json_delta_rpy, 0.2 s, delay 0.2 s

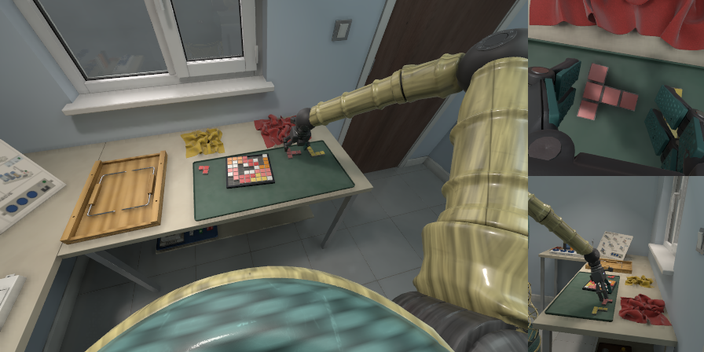R 854 -321 59, 42 -4 -91, -9 -100 0, 83. Camera 127 -16 702, 65 -13 -75, -20 -98 0

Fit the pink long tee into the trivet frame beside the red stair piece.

{"arm": {"position": {"x": 4.5, "y": -0.5, "z": -5.5}}}
